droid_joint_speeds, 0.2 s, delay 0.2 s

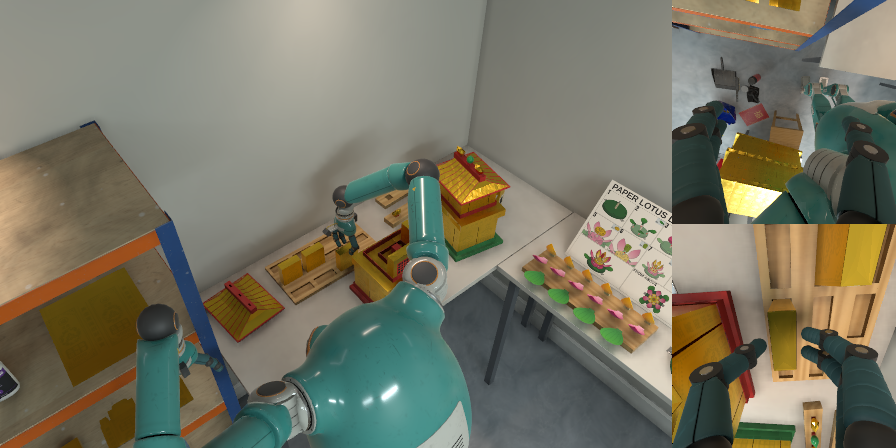R joints 111 74 -122 91 109 -53 35, 505 -376 843, 2 -1 -100, 99 -12 2, 38, tips 0 -28 145, 12 27 147, -12 27 146. L joints 75 137 -20 127 -35 105 -56, 199 349 1200, 0 0 -100, 0 -100 0, 126, tips 0 75 145, 12 -74 147, -12 -74 147. Torso joints 455. Base. Camera -486 482 2268, 54 -45 -71, -68 -73 -5

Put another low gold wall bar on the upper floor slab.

[-0.01, 0.00, 0.00, -0.01, 0.00, 0.01, -0.01, 0.79, 0.000, 0.009, 0.000, 0.000, -0.009, 0.000, 0.000, -0.008, 0.000, -0.01, 0.00, 0.01, 0.00, 0.00, 0.00, 0.00, 0.00, 0.000, 0.000, 0.000, 0.000, 0.000, 0.000, 0.000, 0.000, 0.000, 0.000, 0.000, 0.000, 0.00]
